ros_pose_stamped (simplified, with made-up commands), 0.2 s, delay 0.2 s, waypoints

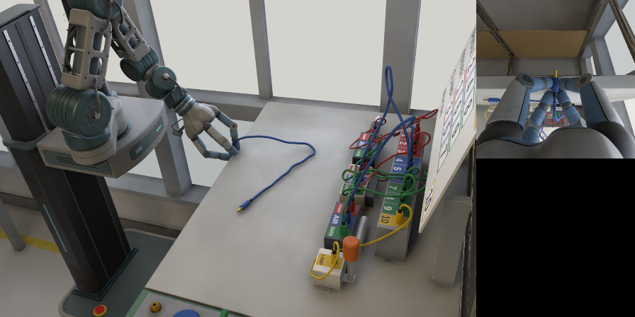R 418 67 868, 68 0 -74, 52 71 48, 15, tips 0 -20 158, 19 0 157, 0 14 157, -17 0 157. Base. Camera 938 -900 1634, -37 72 -59, 92 38 -12
pose: {position: {x: 0.4185, y: 0.0670, z: 0.8681}, orientation: {x: 0.356, y: 0.861, z: 0.141, w: 0.335}}
gripper: {position: 0.0154}
thumb: {thumb_x: 0.0000, thumb_y: -0.0204, thumb_z: 0.1578}
index: {index_x: 0.0185, index_y: 0.0000, index_z: 0.1574}
middle: {middle_x: 0.0000, middle_y: 0.0140, middle_z: 0.1565}
ring: {ring_x: -0.0170, ring_y: 0.0000, ring_z: 0.1565}
base: {forward: 0.0000, left: 0.0000, turn_left: 0.000}

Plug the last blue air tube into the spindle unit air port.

pose: {position: {x: 0.4199, y: 0.0671, z: 0.8681}, orientation: {x: 0.355, y: 0.863, z: 0.135, w: 0.333}}
gripper: {position: 0.0000}
thumb: {thumb_x: 0.0000, thumb_y: -0.0074, thumb_z: 0.1508}
index: {index_x: -0.0005, index_y: 0.0000, index_z: 0.1474}
middle: {middle_x: 0.0000, middle_y: 0.0000, middle_z: 0.1485}
ring: {ring_x: 0.0000, ring_y: 0.0000, ring_z: 0.1475}
base: {forward: 0.0002, left: 0.0000, turn_left: 0.000}
